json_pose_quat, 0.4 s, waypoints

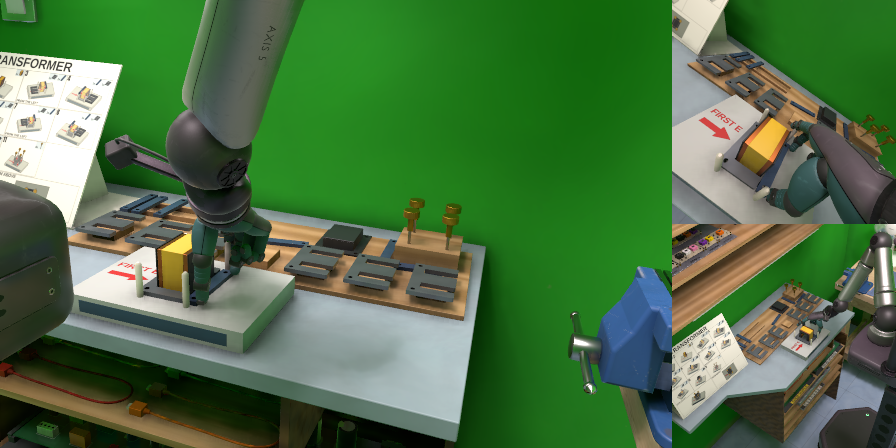R 441 -12 48, 1 16 -99, 99 15 4, 86, tips 15 13 124, 24 131 110, 4 96 126, -10 40 66, -21 39 59. Base. Camera -103 -341 361, 89 29 -34, 33 -94 6
{"arm": {"position": [0.441, -0.012, 0.048], "rotation": [0.048, -0.647, -0.758, -0.064], "gripper": 0.086, "thumb": [0.015, 0.013, 0.124], "index": [0.024, 0.131, 0.110], "middle": [0.004, 0.096, 0.126], "ring": [-0.010, 0.040, 0.066], "little": [-0.021, 0.039, 0.059]}, "base": [0.000, 0.000, 0.000]}

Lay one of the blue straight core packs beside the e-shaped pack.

{"arm": {"position": [0.440, -0.010, 0.048], "rotation": [0.048, -0.647, -0.759, -0.064], "thumb": [0.015, 0.011, 0.125], "index": [0.024, 0.126, 0.114]}}
